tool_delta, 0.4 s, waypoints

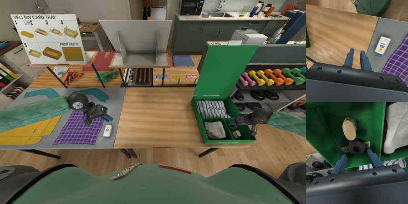R 607 696 335, 0 97 24, -100 0 0, 63. L -280 583 310, 43 90 0, -90 43 0, 20. Base. Head 0 52. Camera 764, 0 79 61, 100 0 0

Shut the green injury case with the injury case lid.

R490506426500492500500 L500500500 B500500500 E500499
